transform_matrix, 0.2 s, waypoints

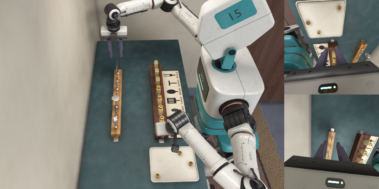R 542 -302 179, 0 0 -100, -100 0 0, 42. L 309 192 140, 4 -39 -92, 100 10 0, 32. Base. Camera 438 804 1106, -2 -66 -75, -100 3 0
right matrix: 0.001 -1.000 -0.001 0.542 -1.000 -0.001 0.000 -0.302 0.000 0.001 -1.000 0.179; gripper: 0.042
left matrix: -0.089 0.995 0.039 0.309 0.916 0.097 -0.388 0.192 -0.390 0.001 -0.921 0.140; gripper: 0.032
base: 0.000 0.000 0.000

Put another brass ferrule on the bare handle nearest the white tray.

right matrix: 0.001 -1.000 0.000 0.541 -1.000 -0.001 -0.001 -0.301 0.001 0.000 -1.000 0.179
left matrix: -0.251 0.963 0.097 0.320 0.893 0.269 -0.360 0.241 -0.373 -0.004 -0.928 0.120
base: -0.001 0.000 0.000
